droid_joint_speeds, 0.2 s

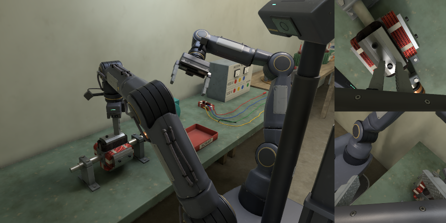R joints 11 18 44 72 24 98 75, 348 -29 330, -36 71 -60, 66 65 37, 110. L joints -16 27 -1 67 -19 91 -112, 511 179 167, 0 0 -100, 79 -61 0, 17. Torso joints 317. Base. Camera -183 600 599, 65 -64 -41, -70 -71 1

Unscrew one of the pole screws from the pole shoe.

[0.00, 0.00, 0.00, 0.00, 0.00, 0.00, 0.00, 0.00, 0.25, 0.01, 0.40, 0.00, -0.17, 0.05, -2.02, 0.84, 0.000, 0.000, 0.000, 0.00]
